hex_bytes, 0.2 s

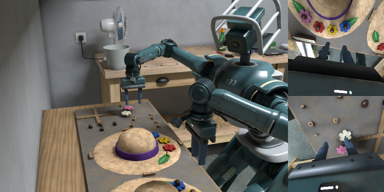R -60 553 1449, 0 100 -1, -97 0 -26, 52. L 155 499 838, -1 100 1, -25 -1 97, 40. Base. Camera 639, -1 34 94, 100 2 0

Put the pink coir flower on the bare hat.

5FA867859800800800867800800800800800800A2E800800800
